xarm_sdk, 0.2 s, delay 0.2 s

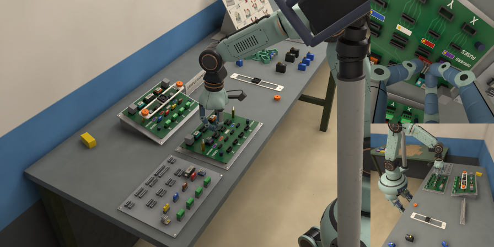R 408 173 67, 0 3 -100, -30 95 3, 7, tips 0 -23 146, 5 1 147, -5 1 147. Base. Camera -335 869 820, 64 -50 -59, -64 -76 -6
arm.set_servo_cartesian([407.7, 172.8, 66.5, 178.5, 0.6, -162.4])
arm.set_gripper_position(40)
arm.move_thumb(0.0, -22.9, 145.9)
arm.move_index(5.3, 1.3, 147.1)
arm.move_middle(-5.5, 1.3, 146.9)
base.move(0.0, 0.0, 0.0)

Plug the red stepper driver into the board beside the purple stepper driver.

arm.set_servo_cartesian([409.4, 169.0, 52.5, 178.9, 0.7, -162.5])
arm.set_gripper_position(70)
arm.move_thumb(0.0, -11.5, 141.3)
arm.move_index(-13.2, -7.7, 134.7)
arm.move_middle(12.8, -7.5, 134.4)
base.move(0.0, -0.1, 0.0)
